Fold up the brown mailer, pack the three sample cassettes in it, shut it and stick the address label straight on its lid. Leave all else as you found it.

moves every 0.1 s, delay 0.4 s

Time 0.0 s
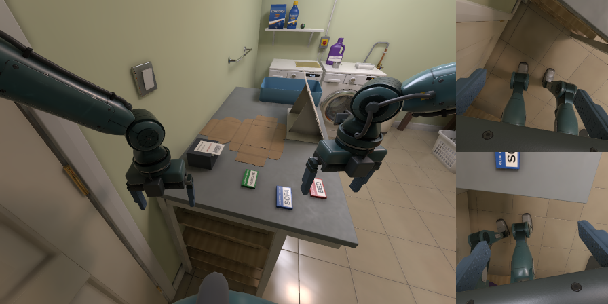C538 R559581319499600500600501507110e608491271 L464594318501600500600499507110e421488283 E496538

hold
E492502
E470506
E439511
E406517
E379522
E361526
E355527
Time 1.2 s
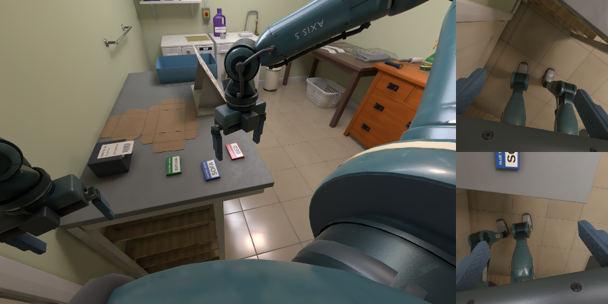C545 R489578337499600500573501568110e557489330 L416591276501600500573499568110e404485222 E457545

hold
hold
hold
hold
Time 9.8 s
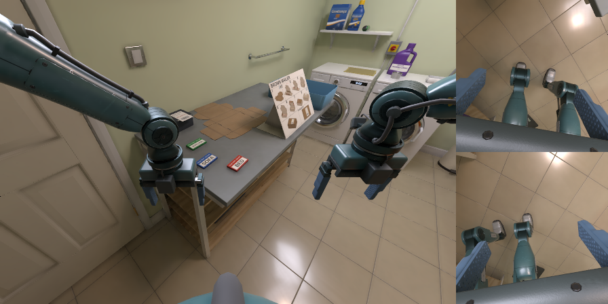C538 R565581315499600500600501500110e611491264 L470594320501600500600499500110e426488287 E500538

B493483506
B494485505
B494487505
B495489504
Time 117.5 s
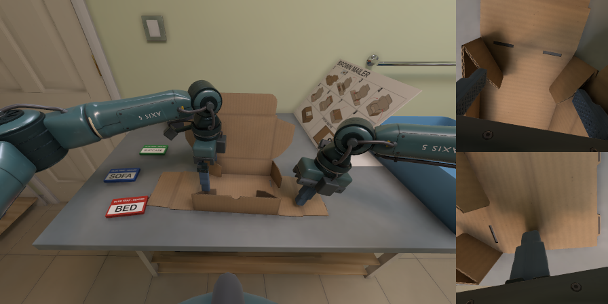C538 R548600324475597501597525493000e620530280 L488587340500600502509498600109e421538308 E500538

L490505500498497500500
L488505500
L488506499
L488506498
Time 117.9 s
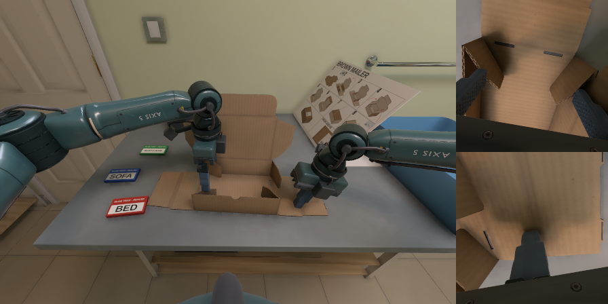C537 R548602325475597502597525493000e620531280 L488587340500600501509499600108e420538308 E500538

L488507498
L488508499
L490509499
L492510499
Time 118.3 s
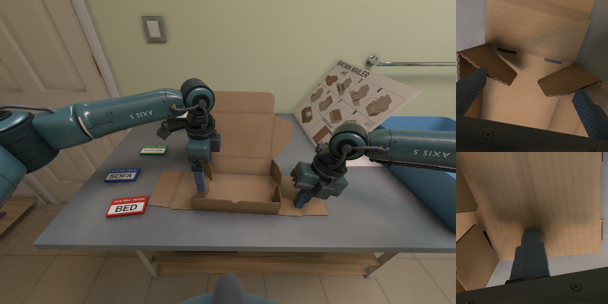C537 R548602325475597502597525493000e620531280 L484586340501600500506499600108e416538307 E500538

L494514499
L497517500
L499517500
hold
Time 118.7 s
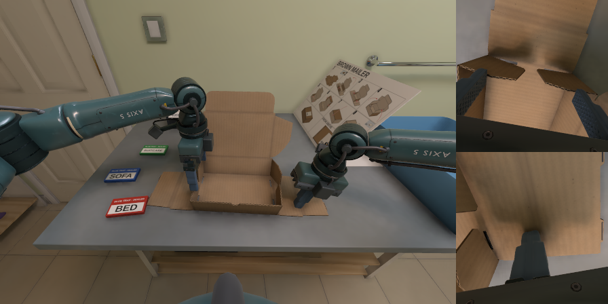C537 R548602324476597502597525493000e620531280 L480585339501600499506501600108e413538306 E500538

hold
R501500501 L500520499
R505488503499500499500e501493497 L500522499
R517484509500500496500e502490495
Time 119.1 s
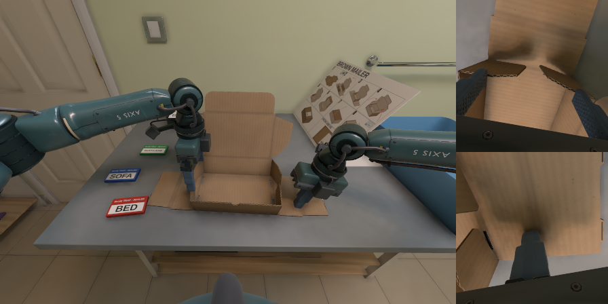C537 R548602325476597502597525493000e620531281 L479586339501600499506501600108e413538306 E500538

R529488515500500492500e502491495
R536494517499499490500
R537496517499497490500
R536502513499493489500
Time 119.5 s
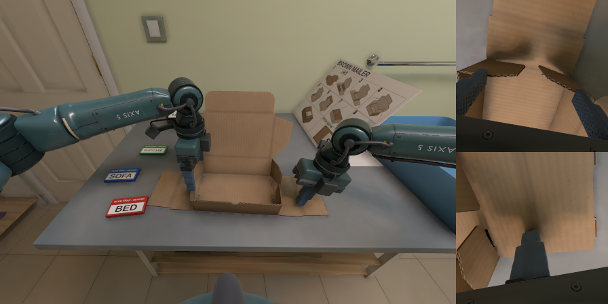C537 R552598326478598502597522493000e620528279 L479586339500600500506500600107e413538305 E500538

R532509509499491489500
R519513506500494493500
R507514503
R501514501
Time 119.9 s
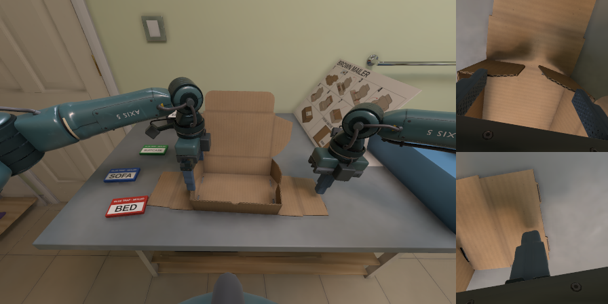C537 R568596332494600500600506498000e620527278 L479585339500600500506500600107e413538305 E500538

R500513501
R499508501
hold
R499503501499500500500
